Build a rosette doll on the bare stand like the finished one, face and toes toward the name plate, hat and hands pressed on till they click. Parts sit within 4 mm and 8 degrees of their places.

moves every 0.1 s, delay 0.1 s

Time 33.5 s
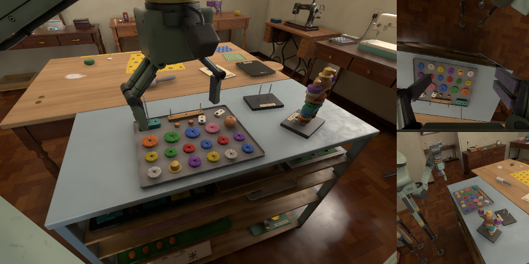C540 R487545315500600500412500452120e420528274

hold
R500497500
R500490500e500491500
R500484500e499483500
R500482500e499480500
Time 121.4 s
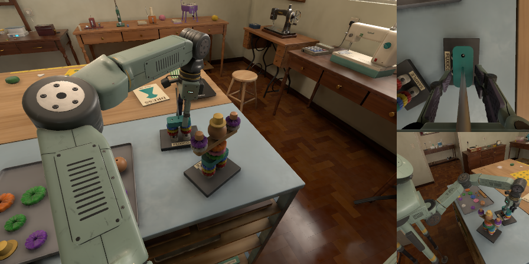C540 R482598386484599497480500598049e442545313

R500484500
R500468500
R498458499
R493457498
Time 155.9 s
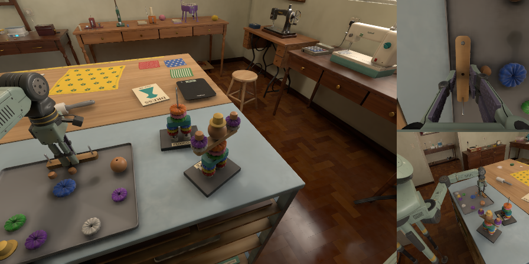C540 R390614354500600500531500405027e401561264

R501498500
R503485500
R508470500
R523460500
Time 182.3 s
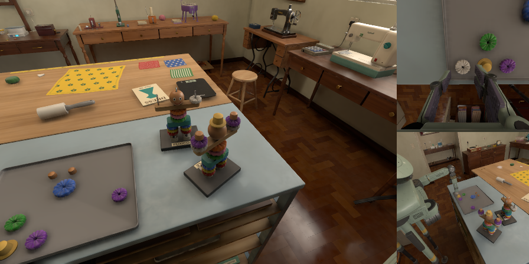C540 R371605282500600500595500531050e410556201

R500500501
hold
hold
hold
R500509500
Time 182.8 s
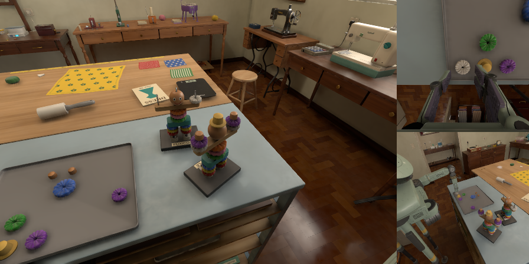C540 R371605282500600500595500531050e410556201

R499519500
R499522500
R499520499
R500516500
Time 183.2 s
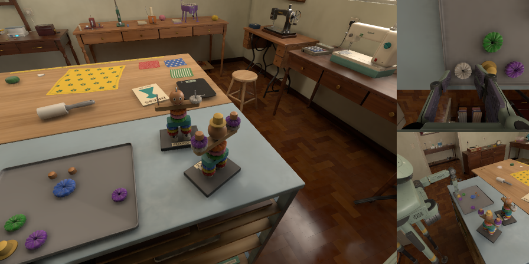C540 R371614282500600500595500531050e409560201

R500512500
R500507500
hold
hold
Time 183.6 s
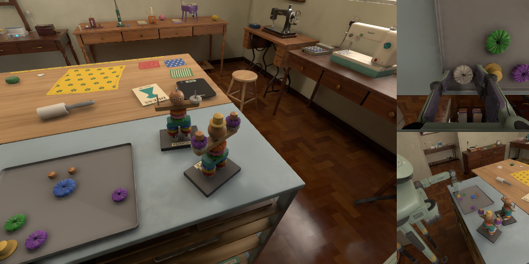C540 R371616282500600500595500531050e409561200

hold
R500500500500499500476
hold
hold
hold
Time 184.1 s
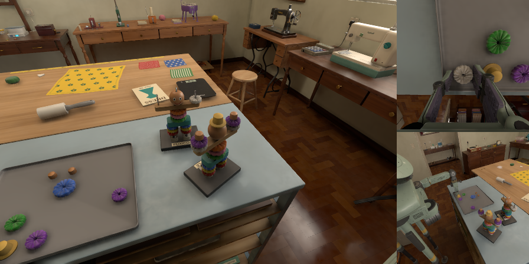C540 R371616282500600500595500532040e409561200

hold
hold
R501491501
R503477504
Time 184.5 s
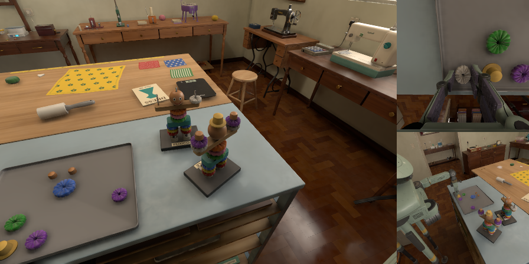C540 R371614282500600500595500532031e410560200

R511463511500498500500
R522455521500494500500
R530453530499491500495
R535454536499489500500
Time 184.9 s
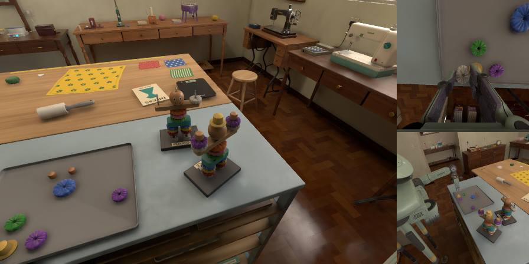C540 R379597290500600500592500539030e410550207

R537457537500489500500e495483530
R538460538501489499500e492492532
R540462540500488499500e491492538
R540465541500487500500e496485540
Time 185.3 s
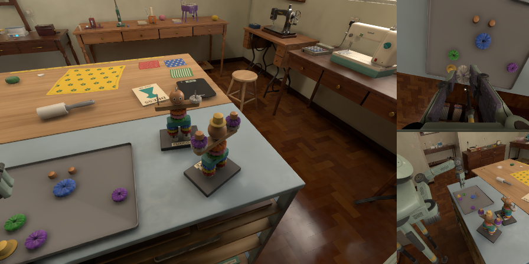C540 R396579307500600500584500554029e407543221

R542470542500487500500e496489544
R543475543500487499500e500488546
R544480545500487499500e507481546
R546483546501486500500e509484548
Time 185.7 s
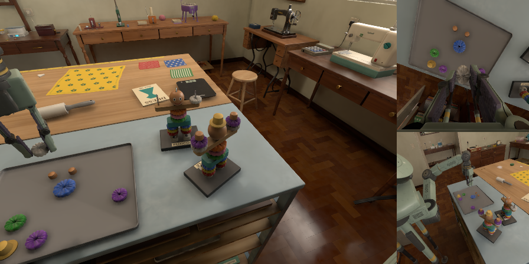C540 R414568325500600499572501569029e408536241

R548486547501486500500e508492552
R547491547501487500500e511493553
R546495547501488500500e512499555
R548497548501488500500e517499556
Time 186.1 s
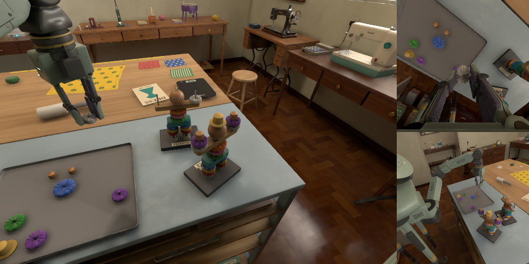C540 R435563346500600500557501582029e413533264

R547500548501488500500e522499554
R548501548501488500500e525505557
R546503546501490500500e527506552
R541505542501492500500
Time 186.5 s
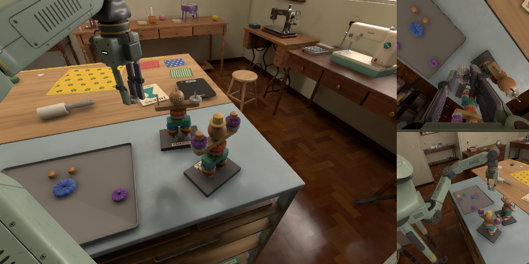C540 R457563368500600499541501591029e424534288

R533505534501494500500
R524505525
R512503514501499500500
R504502506
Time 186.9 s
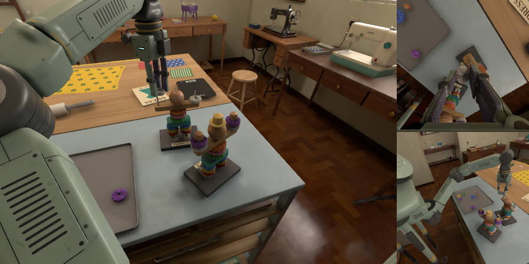C540 R466565377500600500537500593029e433534299

hold
R499500500
hold
hold
hold
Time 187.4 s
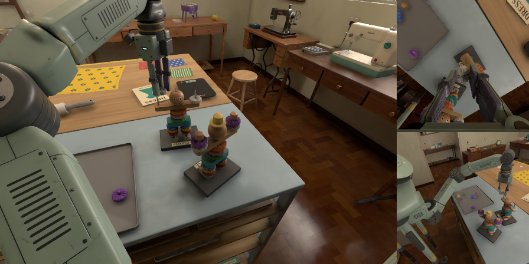C540 R466565377500600500537500593029e433534299

hold
R493502507
R487503513
R489506511
R495507505
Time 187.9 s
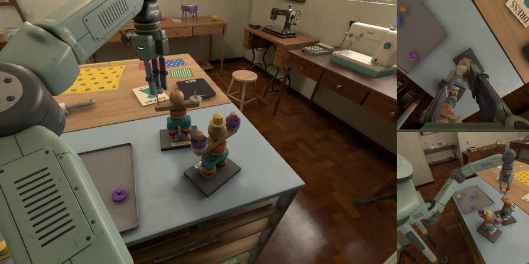C540 R463566381500600500537500593029e434536301

R499507501
R500509500
R500516500
R500522501
